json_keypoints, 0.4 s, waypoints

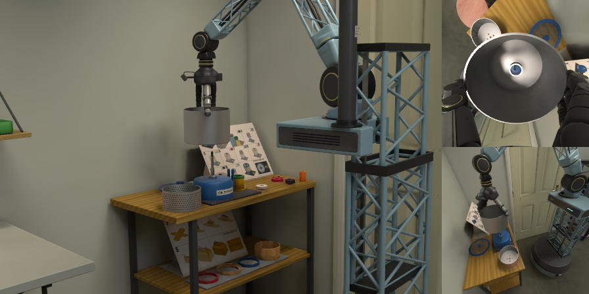R 715 -9 366, 1 0 -100, 73 -69 1, 152, tips 0 -106 168, 30 101 172, 0 105 169, -30 100 172. Camera -914 1640 569, 68 -72 -15, -73 -68 -2
{"arm": {"points": [713.5, -8.5, 485.6, 652.3, 50.6, 364.8, 777.3, -68.0, 366.4], "thumb": [0.0, -105.6, 167.7], "index": [30.3, 100.7, 171.6], "middle": [0.0, 105.3, 168.9], "ring": [-30.3, 100.4, 171.6]}}

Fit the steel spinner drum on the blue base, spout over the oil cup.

{"arm": {"points": [700.3, -22.8, 456.7, 636.5, 33.7, 336.1, 766.7, -79.1, 337.4], "thumb": [0.0, -72.1, 181.2], "index": [30.3, 86.6, 177.6], "middle": [0.0, 86.7, 177.5], "ring": [-30.3, 83.5, 178.6]}}
